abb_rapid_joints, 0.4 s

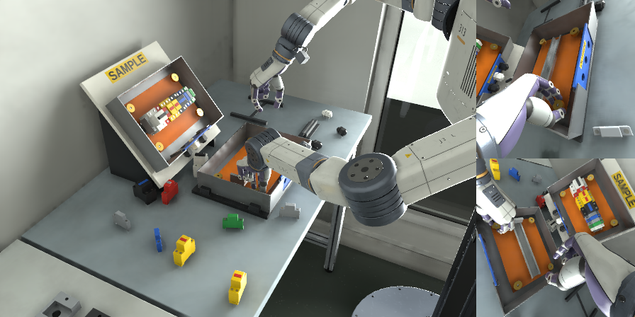R joints 86 68 -100 118 59 -59 52, 502 -281 192, -14 -2 -99, 98 12 -15, 18, tips 15 24 124, 15 71 126, 7 44 74, -10 40 66, -21 39 59. L joints 64 10 -93 68 82 -44 -25, 537 -94 42, 0 7 -100, -17 98 7, 14, tips 20 -33 124, 25 -63 125, 6 -62 125, -10 -42 57, -21 -40 52. Torso joints 782. Base. Camera 624 859 837, -3 -81 -59, -100 3 0
T_ROB_R: MoveAbsJ [85.8,68.2,-100.1,117.7,59.1,-58.8,51.9], vmax, fine, tool0;
T_ROB_R: g_MoveTo 18.3;
T_ROB_R: Set_thumb [14.5,23.8,124.2];
T_ROB_R: Set_index [15.2,70.5,125.5];
T_ROB_R: Set_middle [6.6,43.6,73.7];
T_ROB_R: Set_ring [-9.8,40.3,66.0];
T_ROB_R: Set_little [-21.4,39.3,59.2];
T_ROB_L: MoveAbsJ [64.4,9.5,-92.7,68.5,81.6,-43.6,-24.7], vmax, fine, tool0;
T_ROB_L: g_MoveTo 14.1;
T_ROB_L: Set_thumb [19.6,-33.4,123.8];
T_ROB_L: Set_index [24.9,-63.3,125.2];
T_ROB_L: Set_middle [6.3,-61.8,124.5];
T_ROB_L: Set_ring [-9.8,-41.6,57.0];
T_ROB_L: Set_little [-21.4,-40.0,52.1];
Set_torso [781.8];
Set_base [0.0,0.0,0.0];

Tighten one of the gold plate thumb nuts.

T_ROB_R: MoveAbsJ [85.8,68.3,-100.1,117.8,59.1,-58.8,51.9], vmax, fine, tool0;
T_ROB_R: Set_thumb [14.7,23.7,124.2];
T_ROB_R: Set_index [14.9,70.8,125.4];
T_ROB_R: Set_middle [6.6,43.7,73.9];
T_ROB_R: Set_ring [-9.8,40.3,65.8];
T_ROB_R: Set_little [-20.7,39.0,59.4];
T_ROB_L: MoveAbsJ [63.4,7.1,-89.3,62.2,91.4,-50.0,-46.8], vmax, fine, tool0;
T_ROB_L: g_MoveTo 0.0;
T_ROB_L: Set_thumb [15.2,-61.7,111.7];
T_ROB_L: Set_index [21.5,-47.5,119.2];
T_ROB_L: Set_middle [5.2,-48.8,118.6];
T_ROB_L: Set_ring [-10.8,-43.2,55.3];
T_ROB_L: Set_little [-21.6,-41.7,50.4];
